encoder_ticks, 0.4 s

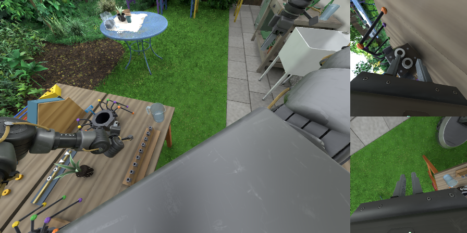R joints -15 129 -16 76 -56 48 -119, 395 -704 426, 12 7 -99, -54 84 0, 16. L joints 79 8 -141 96 -21 -72 -147, 588 123 58, 85 -2 -53, -41 62 -67, 41. Torso joints 835. Base. Camera 110 -36 717, 46 -28 -84, -51 -86 0
1882,3514,1862,2918,1416,2599,690,16,2948,2142,440,3137,1812,1225,374,41,835,0,0,2048

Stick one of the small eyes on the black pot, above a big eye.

1883,3514,1862,2920,1415,2597,691,16,2945,2239,561,3259,1728,1213,382,41,835,0,0,2048
